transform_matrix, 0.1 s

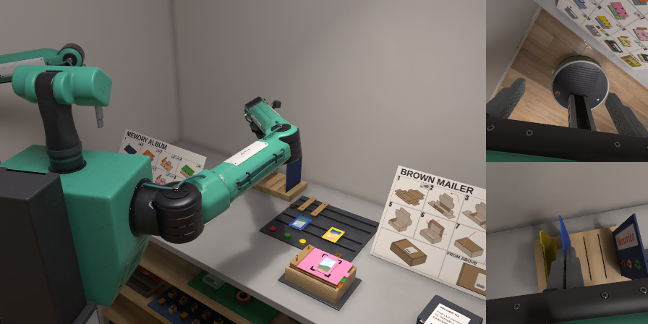R 872 -339 193, 50 -21 -84, -42 -91 -2, 1. L 454 212 394, 0 0 -100, 0 -100 0, 110. Base. Camera -703 -574 893, 87 20 -44, 22 -98 0
right matrix: 0.759 -0.422 0.496 0.872 -0.365 -0.906 -0.214 -0.339 0.540 -0.018 -0.842 0.193; gripper: 0.001
left matrix: 1.000 0.000 -0.003 0.454 0.000 -1.000 0.000 0.212 -0.003 0.000 -1.000 0.394; gripper: 0.110
base: 0.000 0.000 0.000

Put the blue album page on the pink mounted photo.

right matrix: 0.759 -0.422 0.496 0.872 -0.364 -0.906 -0.214 -0.340 0.540 -0.018 -0.842 0.247; gripper: 0.000
left matrix: 1.000 0.001 -0.003 0.454 0.001 -1.000 0.000 0.212 -0.003 0.000 -1.000 0.394
